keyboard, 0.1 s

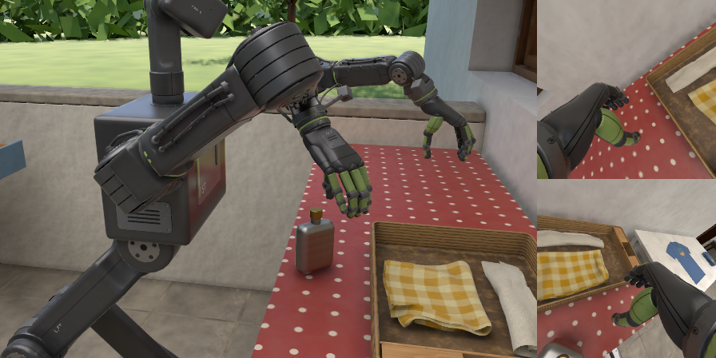R 144 344 855, 11 99 7, 56 0 -83, 70, tips 15 4 124, 21 89 126, 4 89 125, -13 90 121, -28 92 108. L 420 338 1135, 0 100 -1, -98 1 18, 63, tips 15 -8 124, 21 -86 125, 4 -86 125, -12 -85 122, -27 -88 109. Base. Camera 565, 0 33 94, 100 -1 0

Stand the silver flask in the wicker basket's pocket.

R> a3 f3 w12 e1 x1 L> a5 r5 w23
